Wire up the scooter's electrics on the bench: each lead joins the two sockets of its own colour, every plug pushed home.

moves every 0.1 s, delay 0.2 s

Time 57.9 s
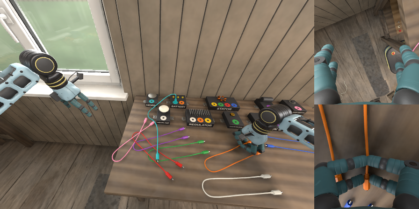C543 R599632324497600499467500594000t519496607i519506607m481511606r481489607e621566251 L411591347507599516591500459112t519566631i519434631m481434631r481566631e378561272

R489451510515526509500
R482454517519532513500
R476461522521535516500
R471470525521535520500
R468477526521534523500
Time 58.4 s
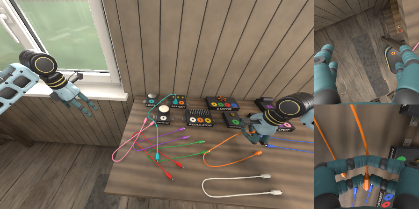C543 R595612329490597521501479598000t519496607i519506607m481511606r481489607e623561245 L411591347507599516591500459112t519566631i519434631m481434631r481566631e378561272

R468482527521533526500
R468485526520532529500
R468486525520530532500
R468487525520527534500
R468488525520524535500
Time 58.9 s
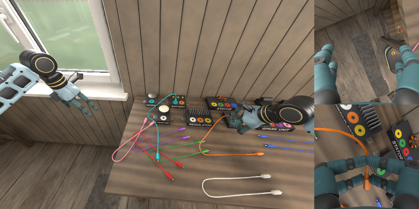C543 R581603342478579557557464573000t519496607i519506607m481511606r481489607e624559241 L411591348507599516591500459112t519566631i519434631m481434631r481566631e378562272

R467491525520521536500
R463496525520517536500
R460503525519512534500
R458513524518506526500
R461522522516503517500
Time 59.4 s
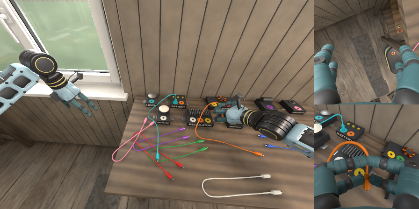C543 R566598354469545584591488540000t519496607i519506607m481511606r481489607e624563242 L411591348507599516591500459112t519566631i519434631m481434631r481566631e378562272

R470524516512501508500
R480522511
R489514505
hold
hold
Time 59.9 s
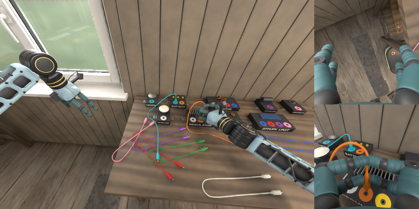C543 R553606362465523591593500536000t519496607i519506607m481511606r481489607e616585249 L411591347507599516591500459112t519566631i519434631m481434631r481566631e378561272

R500501499
hold
hold
hold
R500503499
R501506499
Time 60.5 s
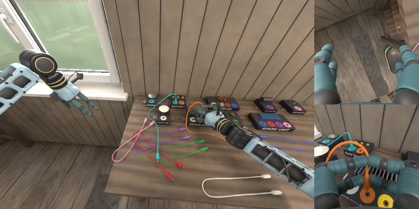C543 R552607363465523591593499536000t519496607i519506608m481511606r481489607e614587249 L411591347507599516591500459112t519566631i519434631m481434631r481566631e378562272

R502509499
R502509499
R501509499
R501508499e494510497
R500507500
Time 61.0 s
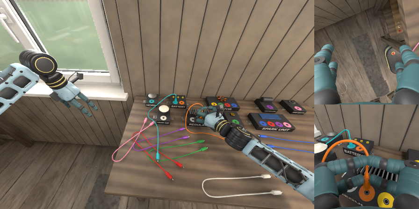C543 R552610363465523591593499536000t519496607i519506608m481511606r481489607e613589249 L411591347507598516591500459112t519566631i519434631m481434631r481566631e378562272

R500506500
R500505500
R500504500
R500505499
R501505498
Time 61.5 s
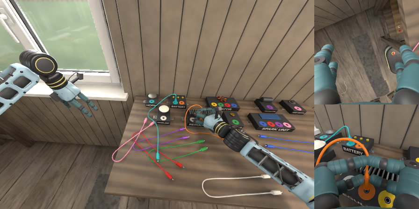C543 R552613363465523591593499536000t519496607i519506608m481511606r481489607e611592248 L411591347507598516591500459112t519566631i519434631m481434631r481566631e378562272

R501507496
R502509494
R502511493
R503513493
R502513495
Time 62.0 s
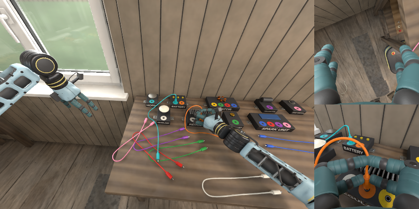C543 R553614363465522591593499536000t519496607i519506607m481511607r481489607e611593248 L411591348507598516591500459112t519566631i519434631m481434631r481566631e379562273

R502511497500501501500m500479479
R501513497
R501515497
hold
Rm500480481r500519481
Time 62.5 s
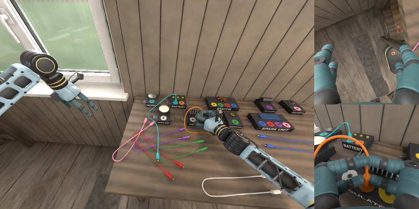C543 R553616362466522591594499535000t519496607i519506608m481511606r481490606e611594247 L411591348507598516591500459112t519566631i519434631m481434631r481566631e379562273

Rm500479480
hold
hold
Rr500520481
hold
